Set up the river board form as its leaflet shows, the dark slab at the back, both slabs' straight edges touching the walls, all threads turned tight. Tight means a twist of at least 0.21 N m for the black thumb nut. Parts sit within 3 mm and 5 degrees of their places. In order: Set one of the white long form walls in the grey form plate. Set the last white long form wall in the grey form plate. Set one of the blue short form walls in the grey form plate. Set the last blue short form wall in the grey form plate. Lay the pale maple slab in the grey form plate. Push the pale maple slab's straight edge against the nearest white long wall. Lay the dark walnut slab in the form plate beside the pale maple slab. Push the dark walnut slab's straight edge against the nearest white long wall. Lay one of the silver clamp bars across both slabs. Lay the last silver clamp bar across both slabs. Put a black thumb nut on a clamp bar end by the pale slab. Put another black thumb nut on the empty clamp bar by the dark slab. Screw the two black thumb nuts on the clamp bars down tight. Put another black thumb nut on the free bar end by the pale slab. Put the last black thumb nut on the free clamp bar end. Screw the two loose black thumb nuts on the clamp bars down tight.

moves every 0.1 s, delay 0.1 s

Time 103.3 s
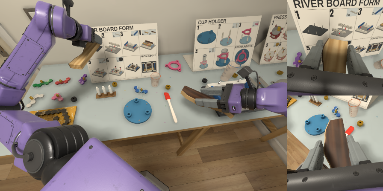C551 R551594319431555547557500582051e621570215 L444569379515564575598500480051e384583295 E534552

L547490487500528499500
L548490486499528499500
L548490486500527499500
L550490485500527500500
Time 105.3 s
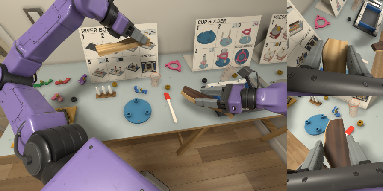C552 R551594319431555547557500582051e621570215 L496559364568564535545500411051e395567313 E534552

R502500500 L503500501 B511500463
R503500500 B513499452
L503500500 B516499442
R502499498 L502500499500500501500 B519499435
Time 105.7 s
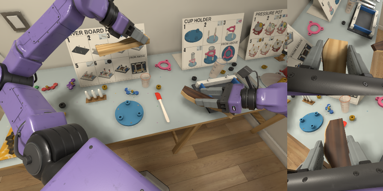C552 R551594319431555547557500582051e621570215 L497559364568564535545500411051e395567313 E534552

B521499429
B522498422
B523498417
B524498415
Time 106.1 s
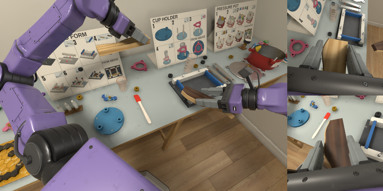C552 R552594318431555547557500582051e621570215 L497559364568565535545500411051e395567313 E534552

L501498498 B524498415
B525498414
B524498415
B524498418
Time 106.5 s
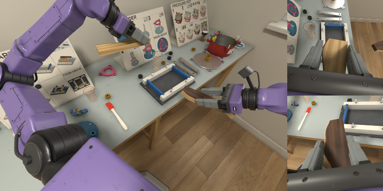C552 R552594318431555547557500582051e621570215 L497559364568565535545500411051e395566313 E534552

B522498423
B520498429
B518499437
B516499445
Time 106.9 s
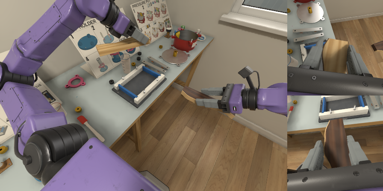C552 R552594318431555547557500582051e621570215 L497559364568565535545500411051e395566313 E534552

L498499499 B513499454
R499500500 L498500500 B510499463
B507499475
B504499486
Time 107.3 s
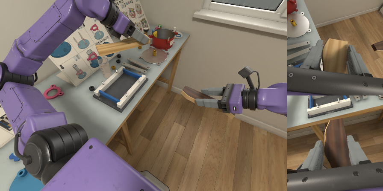C552 R552594318431555547557500582051e621570215 L497559364568565535545500411051e395566313 E534552

R498499500 L497499499 B503499495
B508499500
B517499501
B527500502
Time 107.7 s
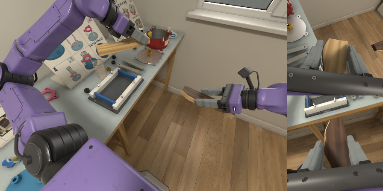C551 R552594319431555547557500582051e622570216 L497558364568565535545500411051e396567314 E534552

L503502503 B536500504
B544500505
B552500503
B559500503
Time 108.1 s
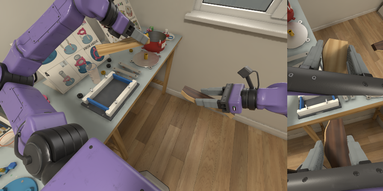C551 R551594319431555548557500582051e621570215 L497558364568565535545500411051e395567313 E534552

B565500503
B569500503
B573500503
B575500503
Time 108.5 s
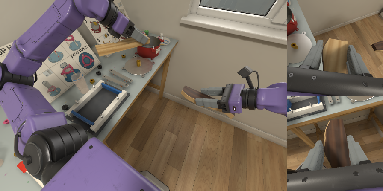C551 R551594319431555547557500582051e621570215 L496558364568565535545500411051e395567313 E534552

B576501504
R500500500 B576501504
B575501502
B572500500
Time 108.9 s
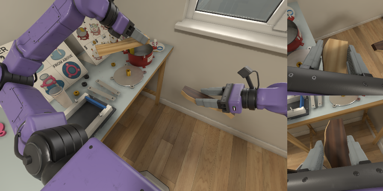C552 R551594319431555547557500582051e621570215 L496559364568565535545500411051e395567313 E534552

B568500501
B563500501
B557501502
B550500501
